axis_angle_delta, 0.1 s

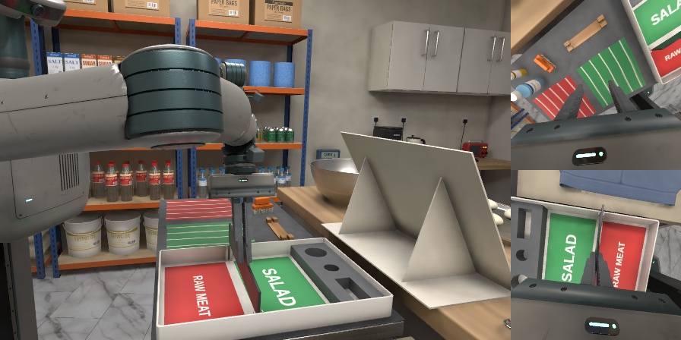R 523 33 91, 11 -24 -96, -91 -42 0, 5. L 399 403 217, 0 0 -100, 0 -100 0, 61. Base. Camera 654 -593 387, -17 97 -18, 98 18 3

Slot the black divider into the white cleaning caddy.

right position: 0.0 -0.2 -0.7; rotation: -0.88 -0.37 0.30 1.7; gripper: 0.0
left position: 0.0 0.0 0.0
base: 0.0 0.0 0.0
